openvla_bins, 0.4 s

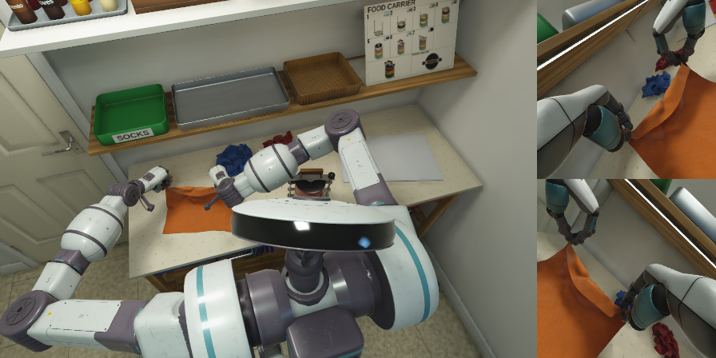R -198 19 1332, 2 27 96, -44 -86 25, 0, tips 22 51 152, 30 68 154, 6 65 152. L -444 24 1336, 2 27 96, -42 88 -24, 0, tips 21 -54 150, 30 -68 153, 6 -67 152. Base. Camera 2036, -2 -58 -81

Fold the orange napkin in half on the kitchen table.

128 131 127 126 129 127 0 128 128 128 128 128 128 128 128 128 128 132 127 126 128 126 0 128 128 128 128 128 128 128 128 128 128 128 128
